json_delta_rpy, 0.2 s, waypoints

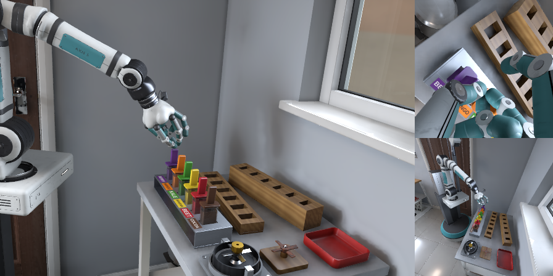R 530 122 177, 48 25 -84, 46 -89 0, 3, tips 0 -8 147, 43 -14 147, 7 7 147, -7 7 147, 20 7 93. Base. Camera 690 -1032 559, -5 95 -30, 99 7 8

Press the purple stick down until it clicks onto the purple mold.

{"arm": {"position": {"x": 1.3, "y": -0.9, "z": -7.5}, "grip": 0.00, "thumb": {"thumb_x": 0.0, "thumb_y": 0.1, "thumb_z": 0.0}, "index": {"index_x": -0.3, "index_y": 0.1, "index_z": 0.0}, "middle": {"middle_x": -2.0, "middle_y": -0.2, "middle_z": -1.4}, "ring": {"ring_x": 2.0, "ring_y": -0.6, "ring_z": -0.8}, "little": {"little_x": 0.3, "little_y": -0.1, "little_z": 0.8}}, "base": {"forward": -0.1, "left": 0.1, "turn_left": 0.0}}
